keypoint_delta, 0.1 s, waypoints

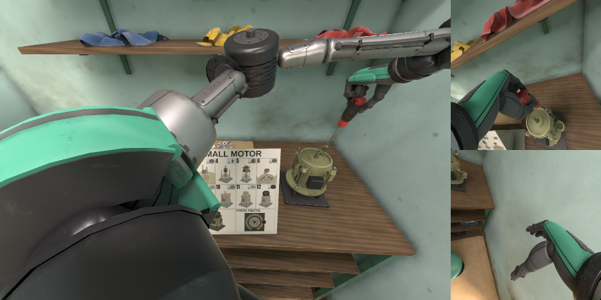R 420 106 -260, 0 100 1, 76 0 66, 96, tips 15 -12 123, 21 106 124, 4 106 125, -13 107 122, -28 104 102. L 381 196 449, 12 97 21, 29 17 -94, 14, tips 14 -26 124, 15 -66 125, 7 -45 63, -10 -43 56, -22 -42 51. Base. Head 57 39. Camera 587, 0 63 78, 100 1 0

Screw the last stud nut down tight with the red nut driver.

R500500502500500500500500500 L499503506493500505511504479t505462484i507537482m500500500r500500501l500500500 B500500500 E496500
